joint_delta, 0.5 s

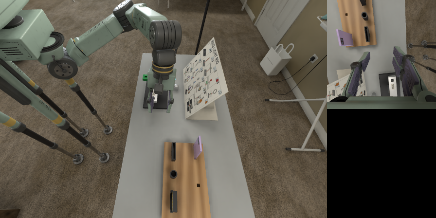R joints -27 110 73 95 60 90 28, 646 -269 1025, -8 -26 -96, -97 24 2, 54. Torso joints 614. Base. Camera 623 -568 1475, 7 54 -84, 100 -10 2

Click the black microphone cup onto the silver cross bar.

R727469644360612479437500 B500500500
